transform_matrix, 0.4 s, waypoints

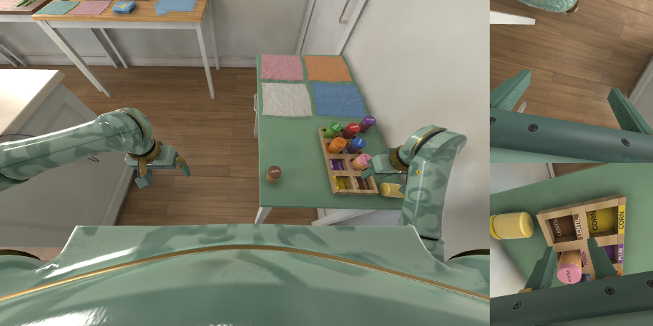R 328 -432 930, 10 -10 -99, 1 99 -10, 45. L 321 242 964, 0 0 -100, -1 100 0, 110. Base. Head 0 62. Camera 106 0 1433, 47 0 -88, 0 -100 0
right matrix: -0.995 0.013 0.100 0.328 0.003 0.995 -0.101 -0.432 -0.101 -0.100 -0.990 0.930; gripper: 0.045
left matrix: -1.000 -0.007 -0.002 0.321 -0.007 1.000 0.003 0.242 0.002 0.003 -1.000 0.964; gripper: 0.110
base: 0.000 0.000 0.000
head: -0.001 1.081

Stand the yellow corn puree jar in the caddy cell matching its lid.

right matrix: -0.965 -0.262 0.021 0.324 -0.263 0.962 -0.078 -0.444 0.000 -0.081 -0.997 0.932; gripper: 0.058
left matrix: -1.000 0.000 0.000 0.322 0.000 1.000 -0.001 0.242 0.000 -0.001 -1.000 0.964
